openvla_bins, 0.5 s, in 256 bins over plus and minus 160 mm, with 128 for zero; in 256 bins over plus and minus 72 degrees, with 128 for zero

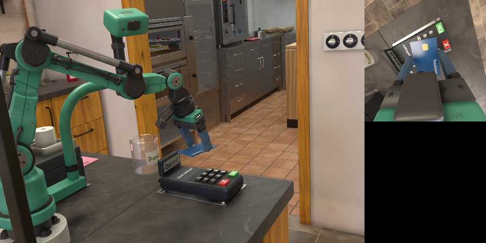R 39 54 948, 35 82 45, 66 13 -74, 53. Camera 433, -9 -96 -26

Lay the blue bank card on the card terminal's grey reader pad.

97 141 156 126 103 121 145
